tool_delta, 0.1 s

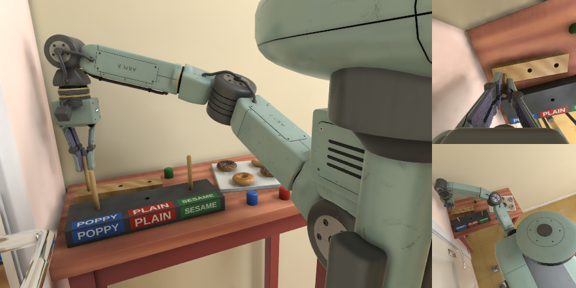R -315 208 622, 0 100 -1, 100 0 9, 9. Base. Camera 307, -1 27 96, 100 4 0

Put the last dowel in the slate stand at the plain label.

R500500495500500500499
